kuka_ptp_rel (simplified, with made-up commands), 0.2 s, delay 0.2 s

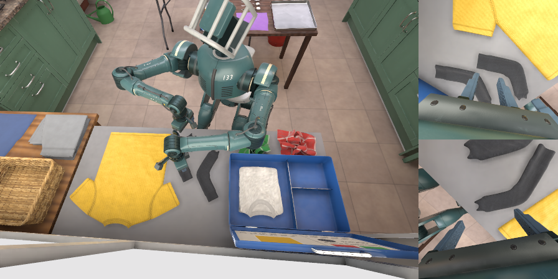R joints 103 30 -92 118 102 -88 3, 352 -64 901, 0 1 -100, 100 -8 0, 110. L joints 99 10 -92 70 -82 92 21, 524 13 907, 0 -1 -100, -63 -78 1, 40. Torso joints 276. Base. Camera 717 290 1725, -39 -24 -89, -44 90 -5

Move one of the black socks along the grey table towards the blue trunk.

R: PTP_REL {A1 -1.87, A2 0.21, A3 -1.45, A4 0.62, A5 -2.65, A6 1.36, A7 0.29}
R: GRIP(75.0)
L: PTP_REL {A1 -1.57, A2 -0.09, A3 -0.82, A4 -0.12, A5 -1.10, A6 -1.57, A7 -0.16}
SET_base({forward 0.2, left 0.3, turn_left -0.01})
